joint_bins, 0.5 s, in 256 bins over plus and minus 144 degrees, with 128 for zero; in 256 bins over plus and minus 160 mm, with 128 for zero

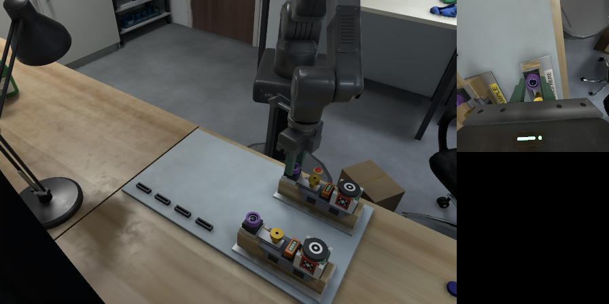R joints -12 47 86 0 48 134, 573 38 862, 0 0 -100, -84 54 0, 29. Torso joints 453. Base. Camera 1187 1 1425, -74 -15 -66, -22 98 2

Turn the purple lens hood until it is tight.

128 128 128 128 128 128 91 128 128 128 128
